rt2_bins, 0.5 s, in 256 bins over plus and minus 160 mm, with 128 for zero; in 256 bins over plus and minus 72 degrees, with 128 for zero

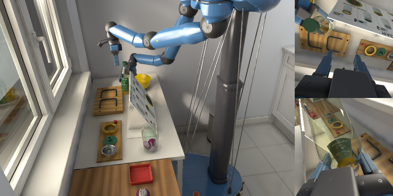R 501 -363 179, 38 80 -47, 91 -40 8, 71. L 539 -262 370, -2 0 -100, -7 100 0, 56. Base. Camera 444 1198 925, -5 -86 -50, -99 10 -6

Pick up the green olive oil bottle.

0 152 202 130 131 135 153 76 128 128 128 128 128 128 103 128 128 128
